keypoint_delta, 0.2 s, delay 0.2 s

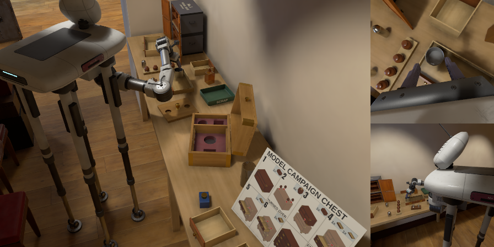R -94 1018 1893, 26 87 43, 85 1 -52, 62. Base. Camera 1115, -2 62 79, 100 3 0

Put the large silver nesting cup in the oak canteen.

R508508503485500509515500491 B500500500
